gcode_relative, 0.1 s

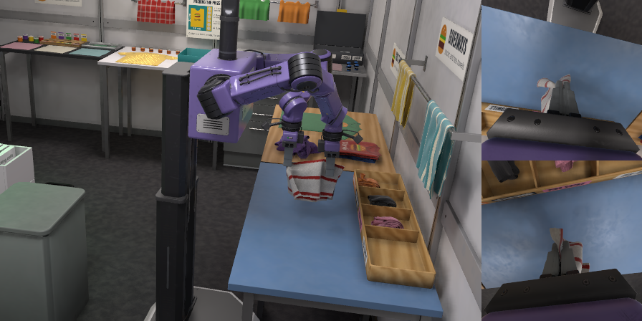R 439 -39 982, 5 1 -100, 6 -100 -1, 7. L 292 -48 1002, 1 0 -100, -6 100 0, 2. Base. Camera 391 -1830 1709, -14 92 -37, 98 17 6

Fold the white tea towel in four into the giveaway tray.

T1 G91 G1 X5.6 Y-3.7 Z0.3 A0.5 B-0.1 C-2.2 S4.8
T2 G91 G1 X5.8 Y2.7 Z0.0 A0.3 B0.0 C-2.4 S3.1
